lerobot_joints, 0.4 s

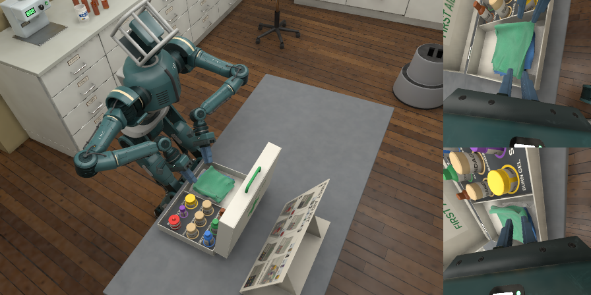R joints 100 80 -114 141 -134 66 164, 401 -286 78, 58 -2 -82, -82 3 -58, 18. L joints 81 7 -98 110 -144 63 16, 403 -158 73, 49 -52 -70, -81 0 -58, 18. Torso joints 326. Base. Camera 1073 -1016 1343, -38 55 -74, 87 49 -8
{"right_j1.pos": 100.1, "right_j2.pos": 79.9, "right_j3.pos": -114.3, "right_j4.pos": 140.7, "right_j5.pos": -134.4, "right_j6.pos": 66.1, "right_j7.pos": 163.8, "right_grip.pos": 17, "left_j1.pos": 80.8, "left_j2.pos": 6.5, "left_j3.pos": -98.0, "left_j4.pos": 109.7, "left_j5.pos": -144.4, "left_j6.pos": 63.4, "left_j7.pos": 16.4, "left_grip.pos": 16, "t1.pos": 326.4, "forward.pos": 0.0, "left.pos": 0.0, "turn_left.pos": 0.0}

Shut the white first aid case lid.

{"right_j1.pos": 106.2, "right_j2.pos": 78.7, "right_j3.pos": -108.6, "right_j4.pos": 138.0, "right_j5.pos": -117.4, "right_j6.pos": 72.1, "right_j7.pos": 156.1, "right_grip.pos": 25, "left_j1.pos": 86.1, "left_j2.pos": 14.2, "left_j3.pos": -93.8, "left_j4.pos": 114.9, "left_j5.pos": -129.8, "left_j6.pos": 61.6, "left_j7.pos": 11.8, "left_grip.pos": 25, "t1.pos": 325.3, "forward.pos": 0.0, "left.pos": 0.1, "turn_left.pos": 0.0}
